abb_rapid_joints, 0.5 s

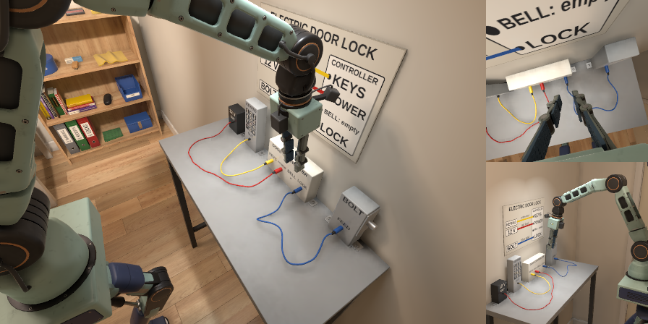R joints 3 24 2 92 1 53 -6, 586 -9 191, 18 2 -98, 7 -100 -1, 28. Torso joints 353. Base. Camera 260 -351 615, 34 64 -69, 89 -46 0
MoveAbsJ [3.1,24.1,2.0,92.4,0.6,53.2,-5.8], vmax, fine, tool0;
g_MoveTo 28.0;
Set_torso [353.3];
Set_base [0.0,0.0,0.0];

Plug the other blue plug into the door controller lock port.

Stop;
